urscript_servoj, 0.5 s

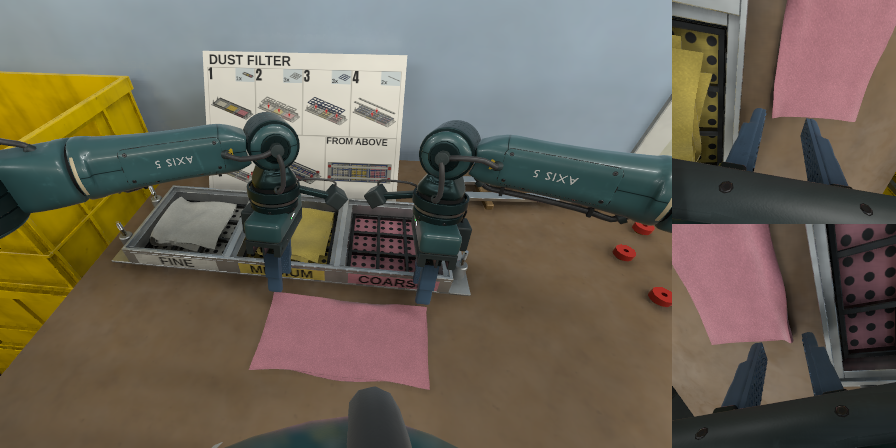R joints 85 29 -92 95 -82 91 -22, 420 -91 61, -24 1 -97, 97 -4 -24, 35. L joints 83 34 -89 97 -84 94 -30, 420 126 61, -23 0 -97, -97 7 23, 35. Torso joints 272. Base. Head 6 43. Camera 112 8 465, 73 7 -68, 10 -100 0
servoj([1.4881, 0.4987, -1.5995, 1.6513, -1.4228, 1.5964, -0.3807]) # right
rq_move(174) # right
servoj([1.4530, 0.5886, -1.5532, 1.6961, -1.4657, 1.6447, -0.5250]) # left
rq_move(174) # left
set_torso([0.272])
set_base([0.000, 0.000, 0.0000])
set_head([0.0986, 0.7507])

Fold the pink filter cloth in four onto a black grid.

servoj([1.5278, 0.5648, -1.5961, 1.7860, -1.4942, 1.5503, -0.1039]) # right
rq_move(161) # right
servoj([1.4741, 0.6871, -1.5421, 1.9258, -1.5446, 1.6195, -0.6770]) # left
rq_move(160) # left
set_base([0.000, 0.000, 0.0001])
